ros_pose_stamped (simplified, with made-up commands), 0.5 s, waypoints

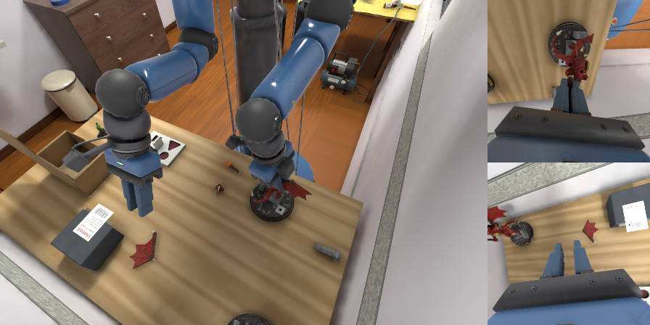R 469 -440 245, 43 -24 -87, -69 -70 -14, 22. L 468 -133 176, 5 23 -97, -57 80 16, 9. Base. Camera 726 -276 687, -55 13 -83, 28 96 -4
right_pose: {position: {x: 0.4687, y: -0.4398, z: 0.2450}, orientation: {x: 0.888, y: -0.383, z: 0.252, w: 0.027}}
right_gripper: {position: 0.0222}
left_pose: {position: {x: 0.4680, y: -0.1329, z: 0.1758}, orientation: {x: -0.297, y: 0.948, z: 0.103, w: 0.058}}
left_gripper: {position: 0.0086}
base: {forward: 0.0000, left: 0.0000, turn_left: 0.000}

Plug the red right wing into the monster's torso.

right_pose: {position: {x: 0.4686, y: -0.4398, z: 0.2451}, orientation: {x: 0.888, y: -0.383, z: 0.252, w: 0.027}}
left_pose: {position: {x: 0.4678, y: -0.1329, z: 0.1697}, orientation: {x: -0.297, y: 0.948, z: 0.102, w: 0.058}}
left_gripper: {position: 0.0000}
base: {forward: 0.0001, left: 0.0001, turn_left: 0.000}
